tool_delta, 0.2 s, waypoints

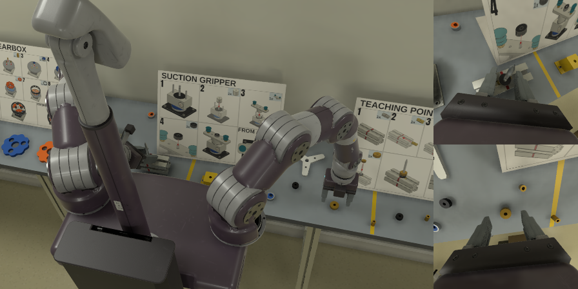R 308 1367 836, 0 100 -1, 97 0 -24, 64. L -292 1354 1016, 49 71 51, 72 0 -70, 38. Base. Camera 1417, -4 79 61, 100 5 0

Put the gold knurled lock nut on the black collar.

R500500500 L501500498500500500499 B500500500
